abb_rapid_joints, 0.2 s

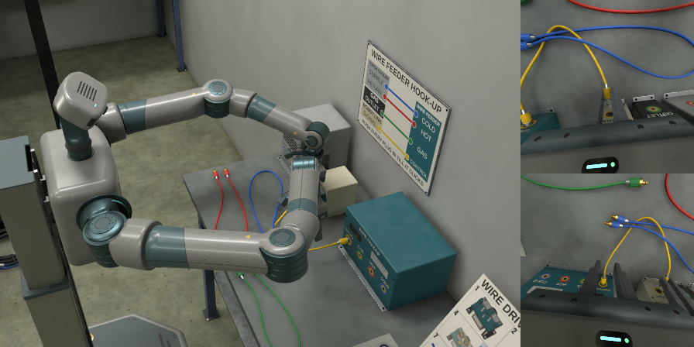R joints 100 39 -100 102 87 -80 64, 657 -203 138, 19 0 -98, 0 100 0, 32. L joints 95 4 -108 54 -72 83 -132, 724 12 69, -10 0 -99, -1 100 0, 17. Torso joints 667. Base. Camera 51 -1278 1364, 29 72 -63, 93 -37 0
T_ROB_R: MoveAbsJ [100.2,39.0,-99.6,102.3,87.1,-80.4,63.5], vmax, fine, tool0;
T_ROB_R: g_MoveTo 31.6;
T_ROB_L: MoveAbsJ [94.7,4.0,-107.7,53.9,-71.5,82.6,-132.5], vmax, fine, tool0;
T_ROB_L: g_MoveTo 16.5;
Set_torso [666.7];
Set_base [0.0,0.0,0.0];

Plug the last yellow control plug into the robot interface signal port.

T_ROB_R: MoveAbsJ [99.9,38.7,-99.2,101.4,89.3,-81.0,57.6], vmax, fine, tool0;
T_ROB_L: MoveAbsJ [94.5,3.3,-107.5,51.9,-71.4,83.2,-133.7], vmax, fine, tool0;
T_ROB_L: g_MoveTo 0.0;
Set_base [0.2,0.0,0.0];
